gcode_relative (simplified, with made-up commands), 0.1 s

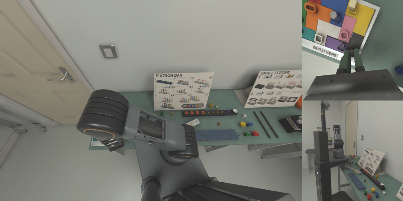R 241 299 43, 38 10 -92, 26 -97 0, 13. Base. Camera 6 145 785, 52 -16 -84, -30 -95 0

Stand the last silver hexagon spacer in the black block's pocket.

G91 G1 X0.0 Y-0.1 Z-1.6 A0.0 B0.0 C0.0 S0.0
